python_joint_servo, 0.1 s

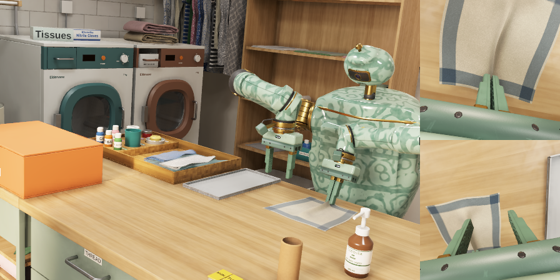R joints 129 26 -106 91 -99 103 -143, 534 -114 121, 0 0 -100, -15 -99 0, 62. L joints 113 12 -98 130 106 -104 143, 377 0 20, 34 -6 -94, -17 -99 0, 3. Torso joints 224. Base. Camera 1921 510 545, -83 -52 -22, -54 84 8
right.servo_j([2.251, 0.455, -1.855, 1.592, -1.733, 1.800, -2.491])
right.gripper.move(0.062)
left.servo_j([1.970, 0.204, -1.717, 2.270, 1.858, -1.810, 2.490])
left.gripper.move(0.003)
torso.move(0.224)
base.move(0.000, 0.000, 0.000)

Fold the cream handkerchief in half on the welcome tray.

right.servo_j([2.188, 0.349, -1.840, 1.525, -1.748, 1.752, -2.394])
left.servo_j([1.971, 0.204, -1.716, 2.271, 1.858, -1.810, 2.490])
